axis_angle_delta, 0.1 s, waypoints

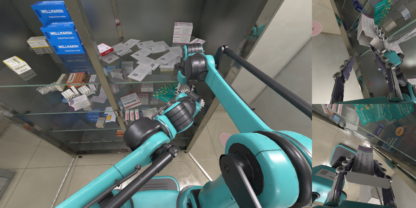R 521 -178 222, 4 -4 -100, 27 -96 5, 57. L 410 -183 325, 72 -45 -52, 62 76 21, 65. Camera 49 -4 737, 63 -3 -78, -4 -100 0

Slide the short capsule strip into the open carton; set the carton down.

right position: 0.0 0.0 -0.1; rotation: 0.75 0.64 -0.14 0.8; gripper: 5.5
left position: -0.6 1.1 0.0; rotation: -0.61 0.78 0.15 0.7
